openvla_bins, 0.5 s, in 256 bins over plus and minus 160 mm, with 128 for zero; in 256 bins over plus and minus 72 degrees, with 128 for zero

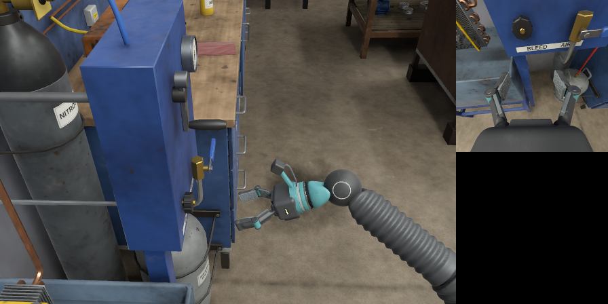R 30 134 948, -92 25 31, 11 -58 81, 79. Camera 1711, -3 -79 -61

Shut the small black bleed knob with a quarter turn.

117 111 109 133 113 141 203
